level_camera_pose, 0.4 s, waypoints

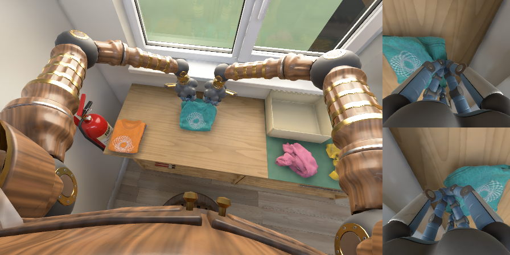R 121 856 646, -9 98 18, -90 0 -43, 2, tips 0 -8 181, 11 -2 177, 0 13 180, -7 2 182. L -12 857 666, 14 98 14, -71 0 70, 3, tips 0 9 182, 9 0 180, 1 -14 181, -5 -2 181. Base. Camera 1794, 0 88 47, 100 0 0
R530714411491598518410500457002t500500500i500500500m500500500r500500500 L497714416514598514429500570003t500500500i500500500m500500500r500500500 B500500500

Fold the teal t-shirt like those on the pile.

R530712410491598519409499458000t500530478i467502475m500461470r546498466 L497713416514598515427500569000t500466477i460500468m499542468r544503467
